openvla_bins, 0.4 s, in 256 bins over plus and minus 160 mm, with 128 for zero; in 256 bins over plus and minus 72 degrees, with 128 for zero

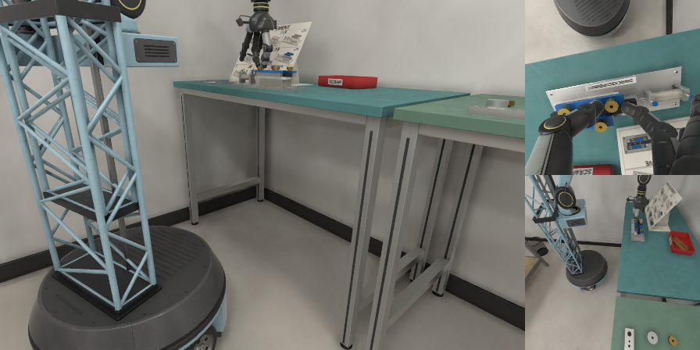R -6 -450 1216, 0 94 35, -44 -31 84, 30, tips 0 -28 176, 30 125 156, 0 26 178, -30 125 157. Base. Camera 951, 1 -94 -35

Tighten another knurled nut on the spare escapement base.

128 132 130 128 84 112 49 128 128 128 128 128 128 128 128 128 128 128 128 128 128 128
